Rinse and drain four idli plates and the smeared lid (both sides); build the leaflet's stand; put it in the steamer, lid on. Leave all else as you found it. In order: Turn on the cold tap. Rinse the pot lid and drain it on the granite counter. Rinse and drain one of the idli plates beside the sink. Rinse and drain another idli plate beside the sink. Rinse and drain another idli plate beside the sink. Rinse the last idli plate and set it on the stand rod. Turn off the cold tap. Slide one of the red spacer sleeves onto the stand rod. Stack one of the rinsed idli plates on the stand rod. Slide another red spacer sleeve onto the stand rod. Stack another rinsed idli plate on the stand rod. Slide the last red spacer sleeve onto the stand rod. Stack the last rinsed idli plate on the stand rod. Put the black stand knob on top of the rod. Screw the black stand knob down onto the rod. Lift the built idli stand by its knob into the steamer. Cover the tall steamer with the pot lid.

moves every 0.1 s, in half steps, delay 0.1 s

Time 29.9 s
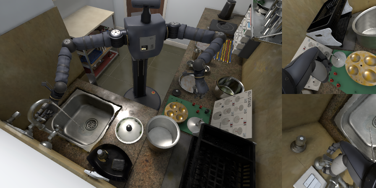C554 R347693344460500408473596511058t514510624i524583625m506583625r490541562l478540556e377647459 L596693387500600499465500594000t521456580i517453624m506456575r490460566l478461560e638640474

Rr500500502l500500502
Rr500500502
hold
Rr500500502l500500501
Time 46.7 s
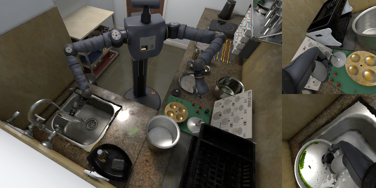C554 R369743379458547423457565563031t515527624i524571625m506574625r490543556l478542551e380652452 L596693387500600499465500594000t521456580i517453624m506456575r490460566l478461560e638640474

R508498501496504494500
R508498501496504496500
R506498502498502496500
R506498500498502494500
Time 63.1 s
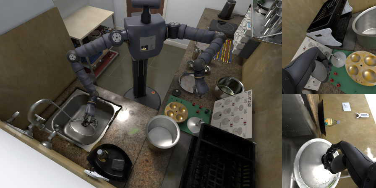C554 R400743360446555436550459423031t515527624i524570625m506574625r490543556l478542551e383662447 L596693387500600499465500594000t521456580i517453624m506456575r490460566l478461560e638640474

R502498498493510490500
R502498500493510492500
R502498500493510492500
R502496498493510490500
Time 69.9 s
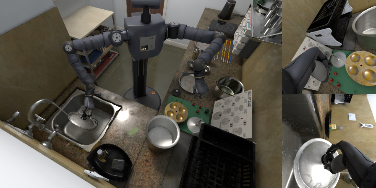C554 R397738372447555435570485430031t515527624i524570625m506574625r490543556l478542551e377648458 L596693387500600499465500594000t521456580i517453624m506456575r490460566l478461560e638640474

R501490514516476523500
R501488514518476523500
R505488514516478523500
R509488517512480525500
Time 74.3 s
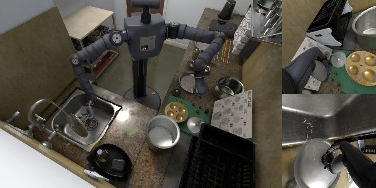C554 R392737357455465418554563443031t515527624i524570625m506574625r490543556l478542551e385668446 L596693387500600499465500594000t521456580i517453624m506456575r490460566l478461560e638640474

R492498503500502504500
R492498503500502504500
R492498501502502504500
R492498501502502504500
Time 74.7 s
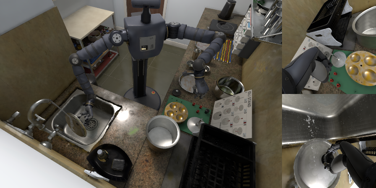C554 R390737357455464418551565443031t515527624i524570625m506574625r490543556l478542551e385667447 L596693387500600499465500594000t521456580i517453624m506456575r490460566l478461560e638640474

R492498501502500504500
R492498503502500504500
R492498503502502504500
R492498503500502504500
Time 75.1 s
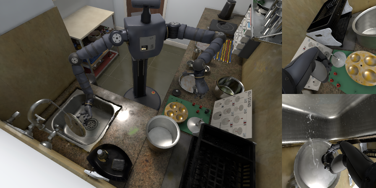C554 R388737358455465418549567444031t515527624i524570625m506574625r490543556l478542551e384667447 L596693387500600499465500594000t521456580i517453624m506456575r490460566l478461560e638640474

hold
hold
hold
R496498500502502504500
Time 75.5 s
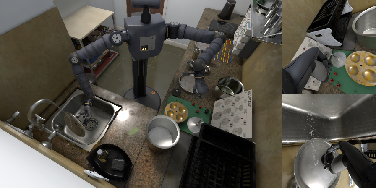C554 R388736358455464418548567444031t515527624i524570625m506574625r490543556l478542551e384667447 L596693387500600499465500594000t521456580i517453624m506456575r490460566l478461560e638640474

R492498503504504506500
R492498503505504508500
R492498503505504512500
R492498503507506514500
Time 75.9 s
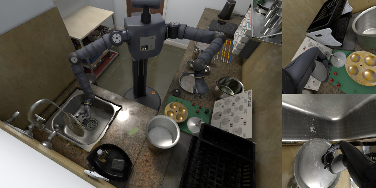C554 R386736358455464418542572445031t515527624i524570625m506574625r490543556l478542551e384666447 L596693387500600499465500594000t521456580i517453624m506456575r490460566l478461560e638640474

R490498505507506514500
R490498505509508517500
R490498505509508519500
R490496505509508519500
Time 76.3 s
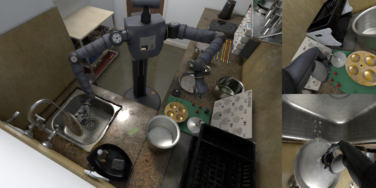C554 R384736359455464418530580448031t515527624i524570625m506574625r490543556l478542551e383665448 L596693387500600499465500594000t521456580i517453624m506456575r490460566l478461560e638640474

R490496507511508519500
R490496507511510519500
R490498507509510519500
R490498505509508519500
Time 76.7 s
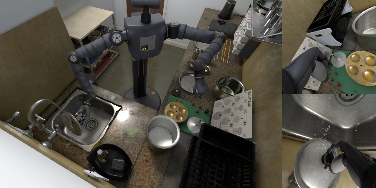C554 R382736360455464418515587454031t515527624i524570625m506574625r490543556l478542551e383664448 L596693387500600499465500594000t521456580i517453624m506456575r490460566l478461560e638640474

R490498505511508519500
R490498505511510519500
R490498507509510519500
R490498507510508521500
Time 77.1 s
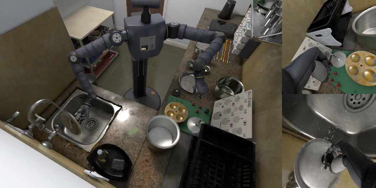C554 R380736361455464418499592461031t515527624i524570625m506574625r490543556l478542551e384664447 L596693387500600499465500594000t521456580i517453624m506456575r490460566l478461560e638640474

R490498507512508521500
R490496505511510519500
R490498505509510519500
R490498507510508521500
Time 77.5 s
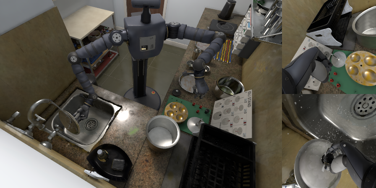C554 R377736362455464418482593469031t514527624i524570625m506574625r490543556l478542551e384665446 L596693387500600499465500594000t521456580i517453624m506456575r490460566l478461560e638640474

R492498507512508521500
R490498507511510519500
R490498507509510519500
R490498507510510521500
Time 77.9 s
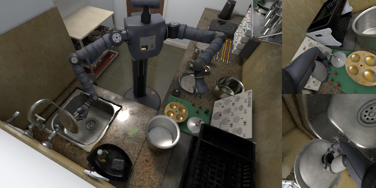C554 R375736364455464418466592478031t514527624i524570625m506574625r490543556l478542551e385666445 L596693387500600499465500594000t521456580i517453624m506456575r490460566l478461560e638640474

R492498505512510521500
R492498507512510521500
R490496507512508521500
R490498507512508521500
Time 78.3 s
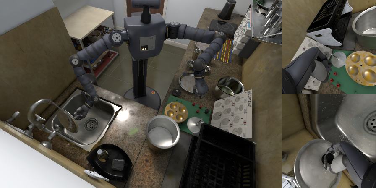C554 R373736365455464418451587489031t514527624i524570625m506574625r490543556l478542551e386668444 L596693387500600499465500594000t521456580i517453624m506456575r490460566l478461560e638640474

R490498507509510519500
R490498507509510519500
R490498507512510521500
R492498507509508519500e509506487
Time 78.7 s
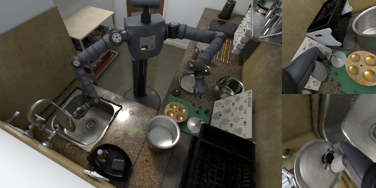C554 R371735366455464418438578500031t514527624i524570625m506574625r490543556l478542551e388670442 L596693387500600499465500594000t521456580i517453624m506456575r490460566l478461560e638640474

R492498507509508517500
R490496507507506516500
R492498507507506512500
R494500506505504510500
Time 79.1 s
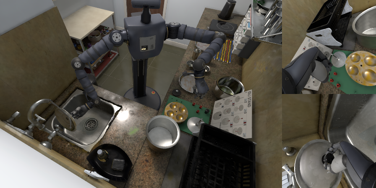C554 R369735368455464418430571508031t514527624i524570625m506574625r490543556l478542551e389671440 L596693387500600499465500594000t521456580i517453624m506456575r490460566l478461560e638640474

R494500506503504508500
R495500508502502506500
R494498506502502504500
R494498506502502504500
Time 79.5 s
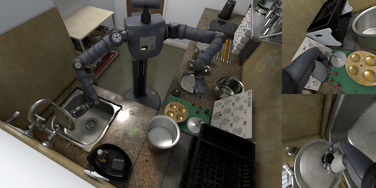C554 R368735369455464418427567511031t514527624i524570625m506574625r490543556l478542551e390672440 L596693387500600499465500594000t521456580i517453624m506456575r490460566l478461560e638640474

R494498506502502504500
R494498506502502504500
R494498506500502504500
R496498506500502504500
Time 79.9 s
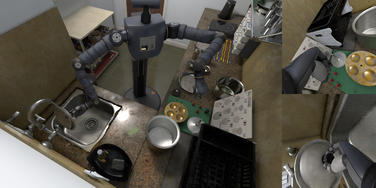C554 R367735370455464418425565513031t514527624i524570625m506574625r490543556l478542551e390672440 L596693387500600499465500594000t521456580i517453624m506456575r490460566l478461560e638640474

R496498506502502504500
R494498506502502504500
R495498508500502504500
R494498506500500504500
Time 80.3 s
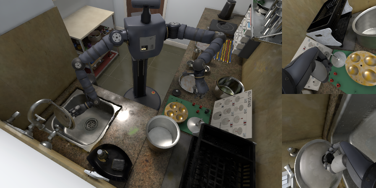C554 R366735372455464418424563515031t514527624i524570625m506574625r490543556l478542551e390672441 L596693387500600499465500594000t521456580i517453624m506456575r490460566l478461560e638640474

R496498506502500504500
R501496510502502502500
R507494518504500496500
R518490525505498490500
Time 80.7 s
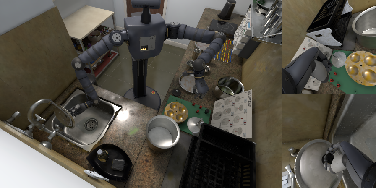C554 R366735374455466418423562516031t514527624i524570625m506574625r490543556l478542551e388671442 L596693387500600500465500594000t521456580i517453624m506456575r490460566l478461560e638640474

R528486532507498483500
R535484536507498479500
R537482537506496477500
R539480537506496477500
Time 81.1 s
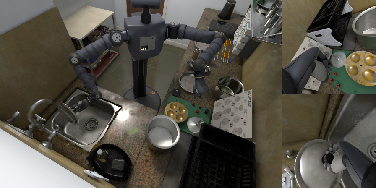C554 R373732381452477415433572519031t514527624i524570625m506574625r490543556l478542551e384663447 L596693387500600499465500594000t521456580i517453624m506456575r490460566l478461560e638640474

R539480537506496477500
R537482537506496477500
R534484534507496479500
R522490521503498488500
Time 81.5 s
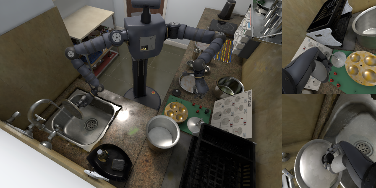C554 R381729389452490413445581521031t514527624i524570625m506574625r490543556l478542551e380656452 L596693387500600499465500594000t521456580i517453624m506456575r490460566l478461560e638640474

R509496507
hold
hold
hold
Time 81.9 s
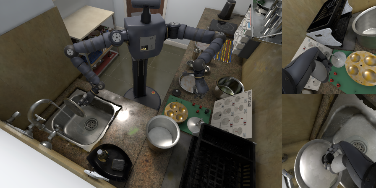C554 R382729390452491413447582521031t514527624i524570625m506574625r490543556l478542551e379655453 L596693387500600500465500594000t521456580i517453624m506456575r490460566l478461560e638640474

hold
hold
hold
hold
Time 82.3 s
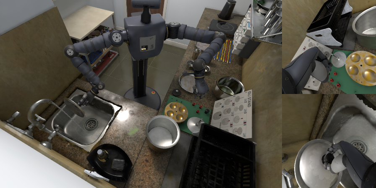C554 R382729390452491413446582521031t514527624i524570625m506574625r490543556l478542551e380655453 L596693387500600499465500594000t521456580i517453624m506456575r490460566l478461560e638640474

hold
hold
hold
hold
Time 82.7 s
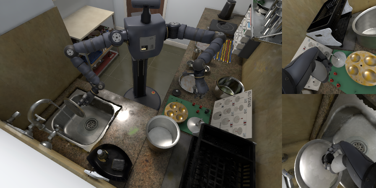C554 R382729390452491413446582521031t514527624i524570625m506574625r490543556l478542551e380655453 L596693387500600499465500594000t521456580i517453624m506456575r490460566l478461560e638640474

hold
hold
hold
hold
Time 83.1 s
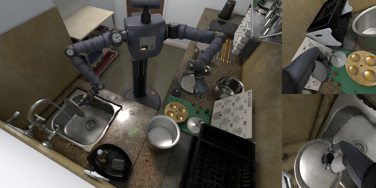C554 R382729390452491413446582521031t514527624i524570625m506574625r490543556l478542551e380655453 L596693387500600499465500594000t521456580i517453624m506456575r490460566l478461560e638640474

hold
hold
hold
hold
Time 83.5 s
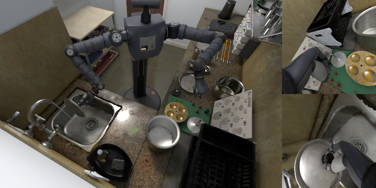C554 R382729390452491413446582521031t514527624i524570625m506574625r490543556l478542551e380655453 L596693387500600499465500594000t521456580i517453624m506456575r490460566l478461560e638640474

hold
hold
hold
hold
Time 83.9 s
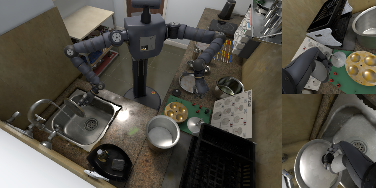C554 R382729390452491413446582521031t514527624i524570625m506574625r490543556l478542551e380655453 L596693387500600499465500594000t521456580i517453624m506456575r490460566l478461560e638640474

hold
hold
hold
R500498504494486494500
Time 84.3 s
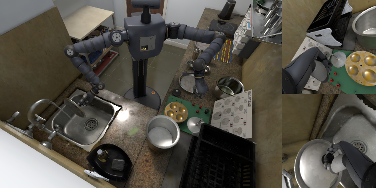C554 R382729390452491413446582521031t514527624i524570625m506574625r490543556l478542551e380655453 L596693387500600499465500594000t521456580i517453624m506456575r490460566l478461560e638640474

R502498506489474491500
R505498508487468489500
R507498508487468487500
R507498508487468487500
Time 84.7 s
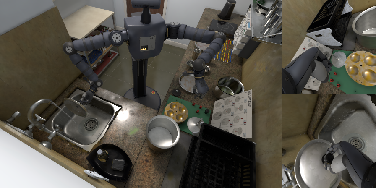C554 R383729391470486406451587503031t514527624i524570625m506574625r490543556l478542551e377650458 L596693387500600499465500594000t521456580i517453624m506456575r490460566l478461560e638640474

R506498506487468487500
R507498508489468487500
R507496508489468487500
R507498508489468487500
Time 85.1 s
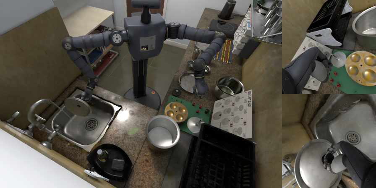C554 R386728392491480402461591485031t514527624i524570625m506574625r490543556l478542551e376645461 L596693387500600499465500594000t521456580i517453624m506456575r490460566l478461560e638640474

R506496506489468487500
R508498505491466487500
R510496505491466487500
R511496507493466486500
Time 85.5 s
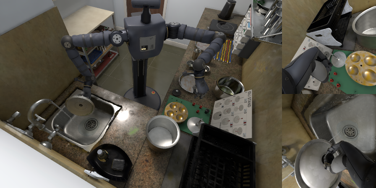C554 R388728393512473405476593471031t514527624i524570625m506574625r490543556l478542551e376643462 L596693387500600499465500594000t521456580i517453624m506456575r490460566l478461560e638640474

R511494507493466486500
R510494505495468486500
R512494505495468486500
R512494505497466488500
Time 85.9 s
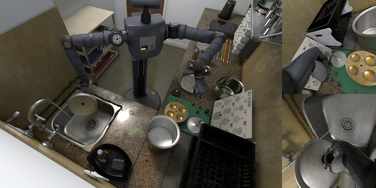C554 R391726395531467411494593463031t514527624i524570625m506574625r490543556l478542551e376642463 L596693387500600499465500594000t521456580i517453624m506456575r490460566l478461560e638640474

R512494505497466488500
R512492505499466486500
R513494507501466486500
R512494505499466488500
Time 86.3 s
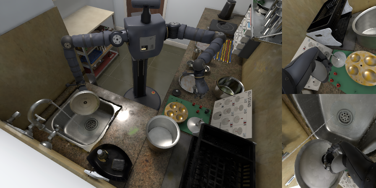C554 R394725397549463421512593464031t514527624i524570625m506574625r490543556l478542551e376643462 L596693387500600499465500594000t521456580i517453624m506456575r490460566l478461560e638640474

R512492505499466488500
R514492505501466488500
R512494505501468488500
R508496503499480492500
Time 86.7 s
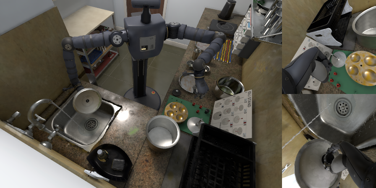C554 R398724398564458435529591470031t514527624i524570625m506574625r490543556l478542551e377647460 L596693387500600499465500594000t521456580i517453624m506456575r490460566l478461560e638640474

R502498500500492498500
Rt505528490m500486496
R500498500
hold
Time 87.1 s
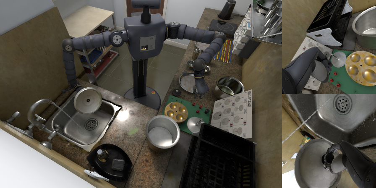C554 R398724398566458437531591471031t515527624i524570625m506574625r490543556l478542551e377647460 L596693387500600499465500594000t521456580i517453624m506456575r490460566l478461560e638640474

hold
hold
hold
hold
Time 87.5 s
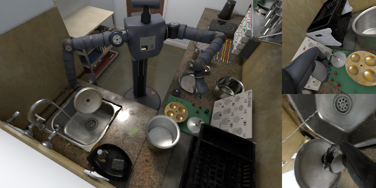C554 R398724398566458437531591471031t515527624i524570625m506574625r490543556l478542551e377647460 L596693387500600499465500594000t521456580i517453624m506456575r490460566l478461560e638640474

hold
hold
hold
hold
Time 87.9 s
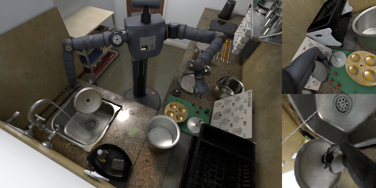C554 R398724398566458437530591471031t515527624i524570625m506574625r490543556l478542551e377647460 L596693387500600499465500594000t521456580i517453624m506456575r490460566l478461560e638640474

hold
hold
hold
hold
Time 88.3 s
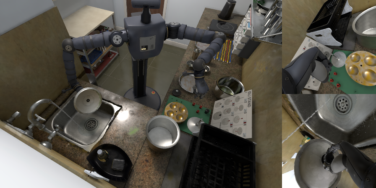C554 R398724398566458437530591471031t515527624i524570625m506574625r490543556l478542551e377647460 L596693387500600499465500594000t521456580i517453624m506456575r490460566l478461560e638640474

hold
hold
hold
hold
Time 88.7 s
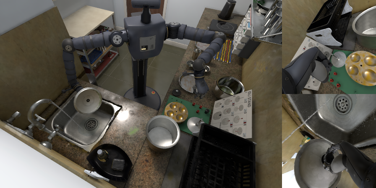C554 R398724398566458437530591471031t515527624i524570625m506574625r490543556l478542551e377647460 L596693387500600499465500594000t521456580i517453624m506456575r490460566l478461560e638640474

hold
hold
hold
hold
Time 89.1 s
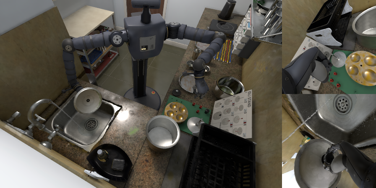C554 R398724398566458437530591471031t515527624i524570625m506574625r490543556l478542551e377647460 L596693387500600499465500594000t521456580i517453624m506456575r490460566l478461560e638640474

hold
hold
hold
hold
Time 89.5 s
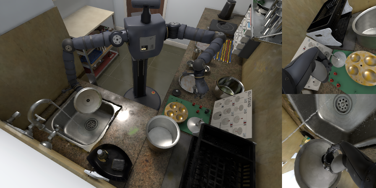C554 R398724398566458437530591471031t515527624i524570625m506574625r490543556l478542551e377647460 L596693387500600499465500594000t521456580i517453624m506456575r490460566l478461560e638640474

hold
hold
hold
hold
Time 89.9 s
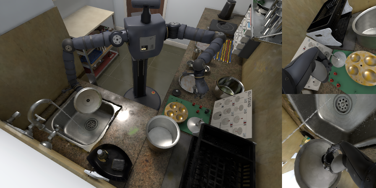C554 R398724398566458437530591471031t515527624i524570625m506574625r490543556l478542551e377647460 L596693387500600499465500594000t521456580i517453624m506456575r490460566l478461560e638640474

hold
hold
hold
Rt502528490
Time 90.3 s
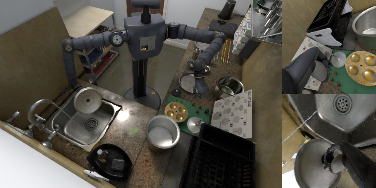C554 R398724398566458437530591471031t515527624i524570625m506574625r490543556l478542551e377647460 L596693387500600499465500594000t521456580i517453624m506456575r490460566l478461560e638640474

hold
hold
hold
hold
